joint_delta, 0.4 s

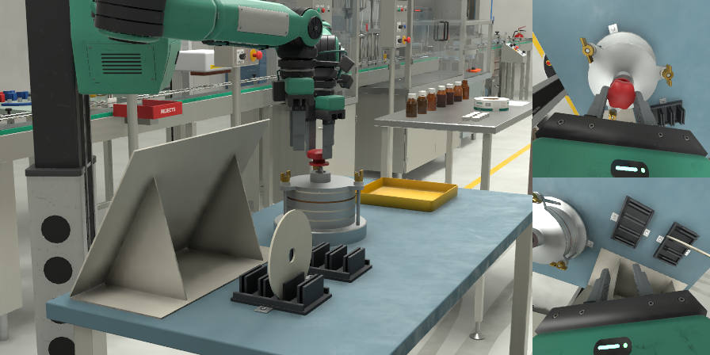R joints 79 81 -87 131 -97 84 -135, 407 -378 235, 0 0 -100, 8 -100 0, 39. L joints 77 -3 -92 89 77 -88 129, 463 -164 180, 0 0 -100, 60 -80 0, 43. Torso joints 788. Base. Camera 342 -1879 477, 1 98 -20, 100 -1 0

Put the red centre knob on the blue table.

R499500499500499499501500 L515532508639514472538491 T501 B500500500
